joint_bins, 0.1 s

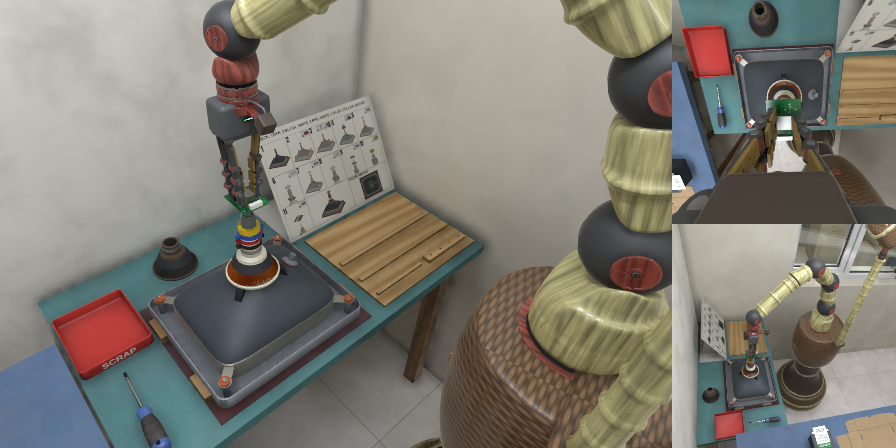R joints -14 14 26 84 0 57 24, 615 151 344, 0 1 -100, -17 -98 -1, 23. Torso joints 227. Base. Camera 81 609 834, 45 -63 -63, -79 -61 5

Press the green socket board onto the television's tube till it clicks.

128 129 129 128 128 127 128 23 128 128 128 128
